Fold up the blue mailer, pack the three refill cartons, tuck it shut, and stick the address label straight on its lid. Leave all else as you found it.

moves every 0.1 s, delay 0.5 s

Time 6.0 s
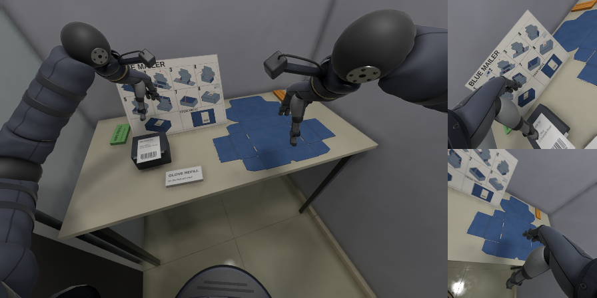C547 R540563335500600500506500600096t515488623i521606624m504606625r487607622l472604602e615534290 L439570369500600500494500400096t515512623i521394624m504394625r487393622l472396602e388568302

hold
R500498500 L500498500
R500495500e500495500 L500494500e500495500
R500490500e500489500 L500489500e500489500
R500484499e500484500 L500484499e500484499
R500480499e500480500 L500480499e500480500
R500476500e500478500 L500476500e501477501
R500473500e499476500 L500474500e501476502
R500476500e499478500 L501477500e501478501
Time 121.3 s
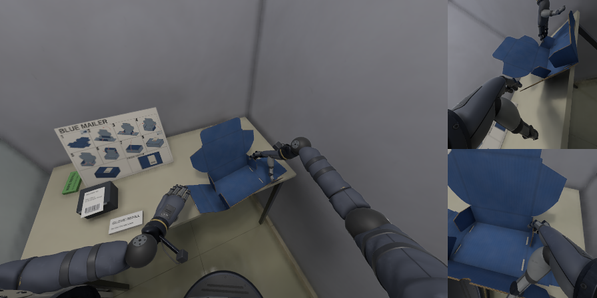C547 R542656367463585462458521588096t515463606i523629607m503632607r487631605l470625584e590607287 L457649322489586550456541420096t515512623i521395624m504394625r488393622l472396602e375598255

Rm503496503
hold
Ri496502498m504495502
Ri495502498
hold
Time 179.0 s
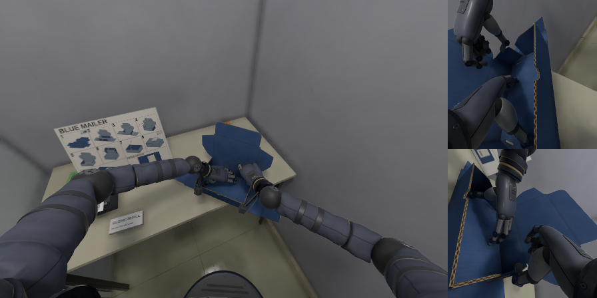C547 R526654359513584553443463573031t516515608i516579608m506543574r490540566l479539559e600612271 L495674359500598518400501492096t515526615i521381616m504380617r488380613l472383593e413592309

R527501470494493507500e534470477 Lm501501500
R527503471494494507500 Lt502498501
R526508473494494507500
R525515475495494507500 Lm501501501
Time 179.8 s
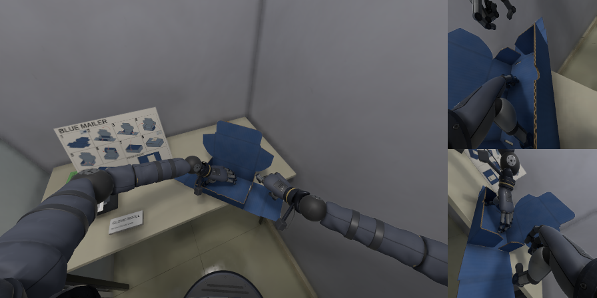C547 R543650338491591541439462570031t515515607i516579608m506543574r490540566l479539559e623595257 L495674359500598518400501492096t515526615i521381616m504380616r488380613l472383593e413592309

hold
hold
hold
R501502499500500501500
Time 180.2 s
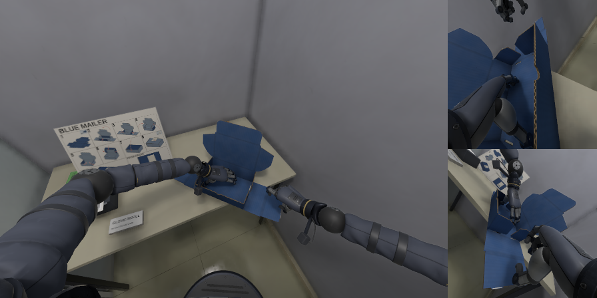C547 R552659329480592534436461566031t515515607i516579608m506543574r490540566l479539559e628588248 L494674359500598518400501492096t515526615i521381616m504380617r488380613l472383593e413592309

R509512492498498503500
R517522485497495504500 Lt502497501
R517522485497495504500 Lm500501500
R513516489498497504500
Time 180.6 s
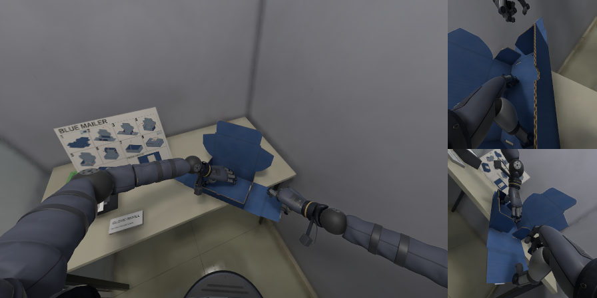C547 R552659329479592534436461566031t515515607i516579608m506543574r490540566l479539559e629588247 L495673359500598518400501492096t515526615i521381616m504380617r488380613l472383593e413592309

R507509495
hold
Li501501500
hold
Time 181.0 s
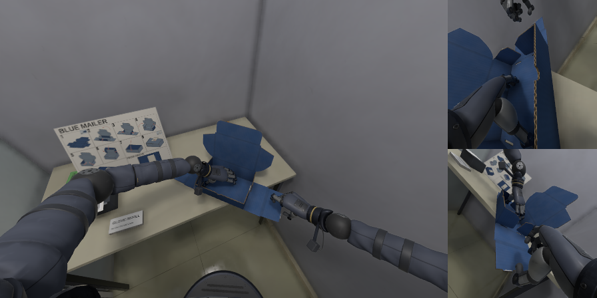C547 R557665324474592530435460564031t515515607i516579608m506543574r490540566l479539559e629588245 L495673359500598518400501492096t515526615i521381616m504380617r488380613l472383593e413592309

Lm501501501
R499505501
R498511501
R495518502
R493520504
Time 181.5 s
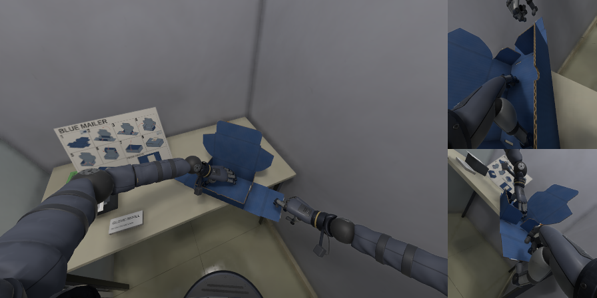C547 R559668322471591529435459564031t515515607i516579608m506543574r490540566l479539559e629589243 L495674359500598518400501492096t515526615i521381616m504380616r488380613l472383593e413592309

R489515506 Lm500501501
R486507508
R484501508 Li500500501
R485497506
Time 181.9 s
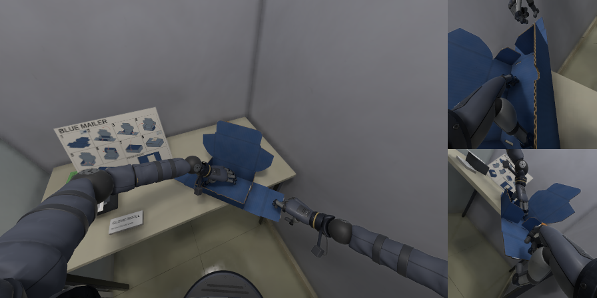C547 R558672322471591529435459564031t515515607i516579608m506543574r490540566l479539559e628591243 L495674359500598518400501492096t515526615i521381615m504380617r488380613l472383593e413592309

R490491505
R495486502501499502500
R498481501503499503500
R498479501504500504500
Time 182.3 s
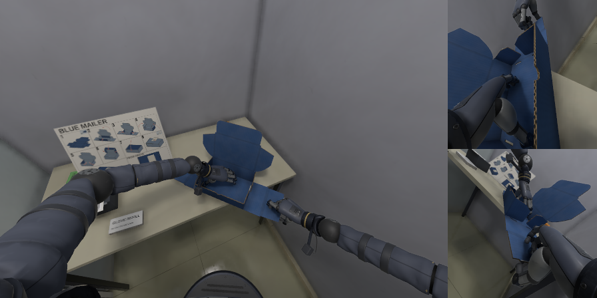C547 R553677325471591529435459564031t515515607i516579608m506543574r490540566l479539559e624597246 L495673359500598518400501492096t515526615i521381615m504380617r488380613l472383593e413592309

R497479502504500505500
R495480502505500505500t501500500
R493481503506501504500 Li500501499
R490482504506502503500
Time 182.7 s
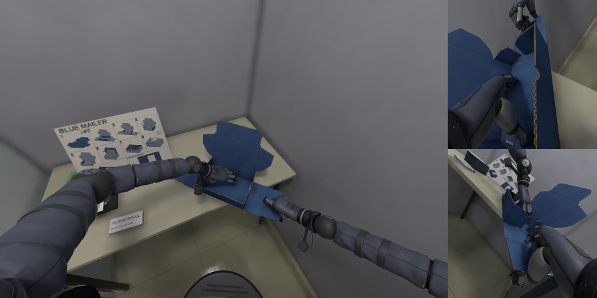C547 R549672326469590530435457563032t515515607i516579608m506543574r490540566l479539559e624597248 L495673359500598518400501492096t515526615i521380616m504380617r488380613l472383593e413592309

R488482505506503501500
R487483505507503499500
R485482506506504497500
R483482508504505494500 Li500499500
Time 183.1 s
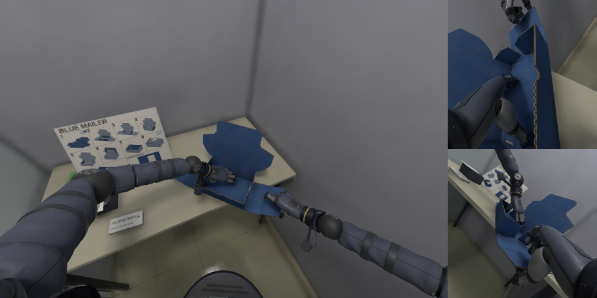C547 R547663327463586536438448560032t516515607i516579608m506543574r490540566l479539559e625596243 L495673359500598518400501492096t515526615i521380616m504380617r488380613l472383593e413592309

R479482510502506490500
R475482512501507486500t500501501
R472484514500507483500e485512534
R469487515499507480500e477516543 Lm501501500
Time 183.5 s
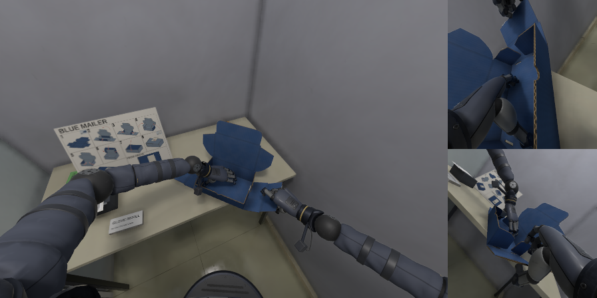C547 R542655329465581546441442557032t516515607i516579608m506543574r490540566l479539559e622600238 L494673359500598518400501492096t515526615i521381615m504380617r488380613l472383593e413592309

R467491516498506479500e466521547 Li500500501
R468495516497504480500
R474498512497503484500
R482500508497502489500t500502499 Li500501500
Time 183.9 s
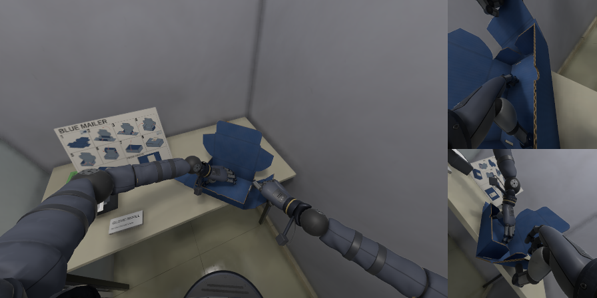C547 R534647334484584551437451561032t516515608i516579608m506543574r490540566l479539559e619605243 L494674359500598518400501492096t515526615i521380615m504380617r488380613l472383593e413592309

R491500504
R498500502499500499500
hold
hold
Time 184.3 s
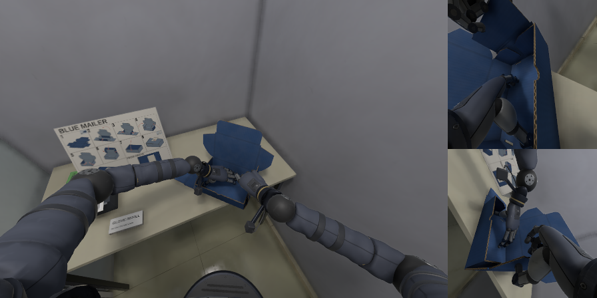C547 R521643340513586549431473567032t516514609i516579608m506543574r490540566l479539559e605613262 L495674359500598518400501492096t515526615i521380616m504380616r488380613l472383593e413592309

Rt500501499 Lm500501501
Li500501501
R501501500
R505501498501500501500
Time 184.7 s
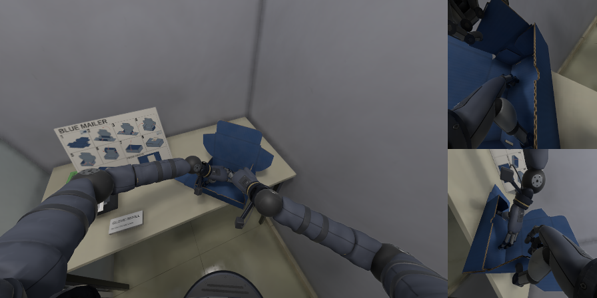C547 R518643341519586547430479568031t516515608i516579608m506543574r490540566l479539559e598615269 L494674359500598518400501492096t515526615i521380615m504380616r488380613l472383593e413592309

R512501496502500503500t501500500 Lt502497502
R522503492502500507500
R530504487503499509500t501499500
R534507485504498510500
R534510485503498512500
R534514486502498511500 Lt502496501i500501500
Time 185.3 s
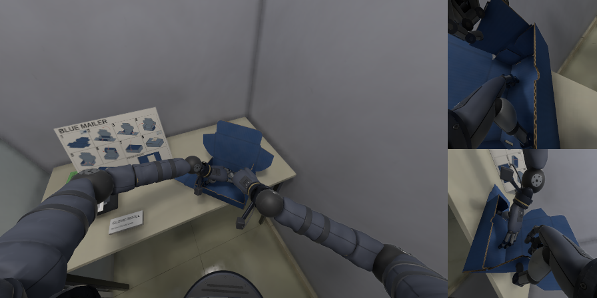C547 R519643341519586547430478568030t515516607i516579608m506543574r490540566l479539559e599615267 L495674359500598518400501492096t515526615i521380616m504380617r488380613l472383593e413592309

R534516487501498508500t499500500 Lm501501501
R534514488500500504500
R534509491500503502500
R535503494500506500500e511484480
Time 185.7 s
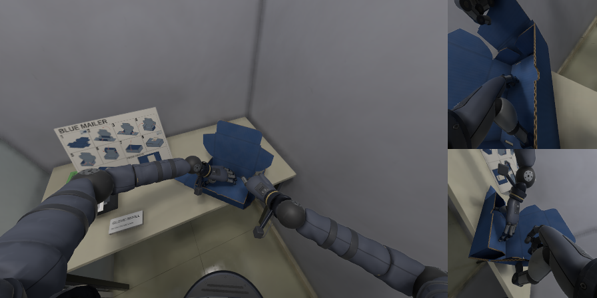C547 R530645336507585551432467565031t516515607i516579608m506543574r490540566l479539559e612609254 L495674359500598518400501492096t515526615i521380616m504380617r488380613l472383593e413592309

R537498496499508499500e512481484 Lt502498501
R536496498498508499500
R532496499499507499500 Lt502499501i500502501m500503501
R524496499499506499500
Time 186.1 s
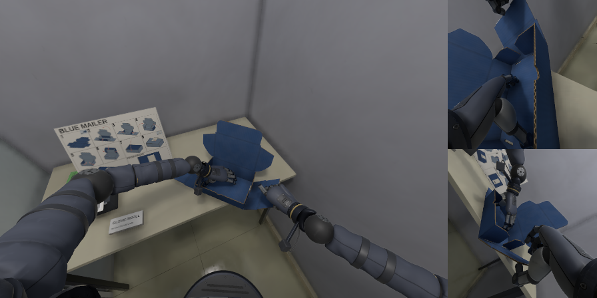C547 R545650330496585553436457564031t516515607i516579608m506543574r490540566l479539559e622601239 L494674359500598518400501492096t515525615i521380615m504379617r488380613l472383593e413592309

R516497499499504499500
R508498501 Li500501501
R502500501
Lm501502501
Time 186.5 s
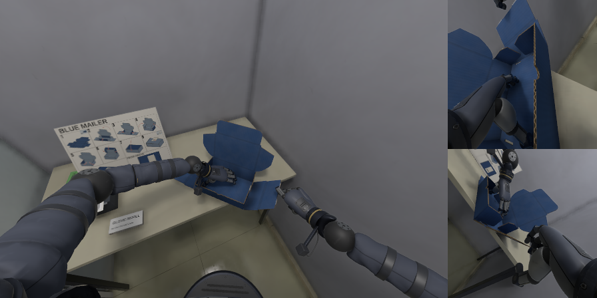C547 R561650327501585552442458570031t516515607i516579608m506543574r490540566l479539559e627593231 L494674359500598518400501492096t515525615i521381615m504379617r488380613l472383593e413592309

hold
hold
Rt501498504i500503505m500500504r500500501
Rt503491512i501512514m499505523r500498512l501498506
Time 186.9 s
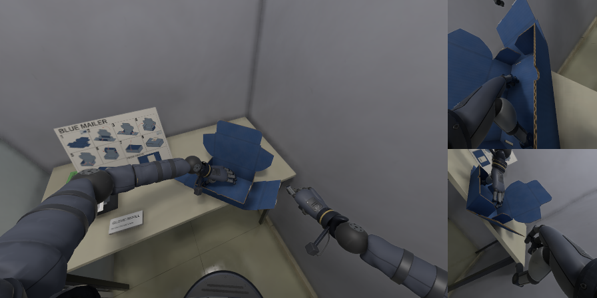C547 R568649327505586551446459574031t516515607i516579608m506543574r490540566l479539559e629589228 L495674359500598518400501492096t515526615i521381616m504380617r488380613l472383593e413592309

Rt500482516i502521516m498528544r498508537l501500526
Rt497477512i504522510m498552545r497539553l497524546 Lt502498502
Rt499482505i505513503m499552528r495565542l492558539 Li500501500
Rt499490500i504505500r497559519l492563517 Li500500499
Rt500496499i502501500m500518500r501529501l497539499
Rm500509499r502511498l500515495 Lt501497501
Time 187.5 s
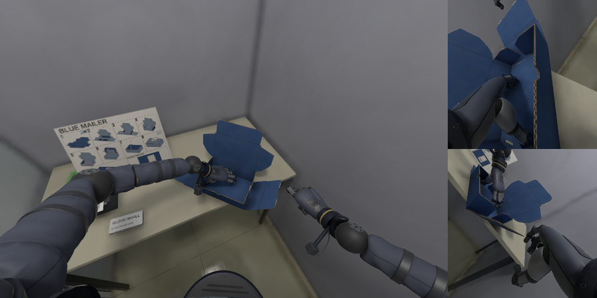C547 R569649327505586551446459574041t518510615i516587619m506544588r490538573l479538563e629589228 L495673359500598518400501492096t515526615i521381616m504380617r488380613l472383593e413592309

R500502500t500504501i500494501m500497499r502499499l501493503
R500508501501500500500t500511501i500489501m500489499r500490499l500495502 Li500500501
R500514502502499499500t500513501i500487501m500488500l500493503
R498521503503499499500t500507501i500497500m500500501r500493500l500501500
